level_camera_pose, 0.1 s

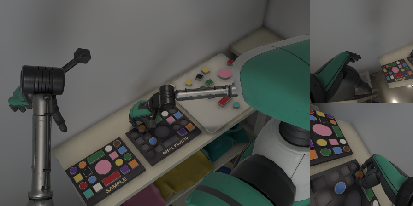R -127 1068 780, -1 100 1, -94 -1 34, 13, tips 15 27 124, 15 66 126, 7 45 63, -10 42 56, -22 42 51. L -294 627 506, 0 100 0, 74 0 -67, 96, tips 15 12 123, 21 -106 124, 4 -106 125, -13 -107 122, -28 -104 102. Base. Camera 1096, -5 77 64, 100 7 0
R468767445499600501406499534013t500500500i500500500m500500500r500500500l500500500 L426657376500600500574500433096t500500500i500500500m500500500r500500500l500500500 B500500500

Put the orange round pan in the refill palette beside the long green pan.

R468767445499600501406499534016t500499500i500502500r500499500 L426657377
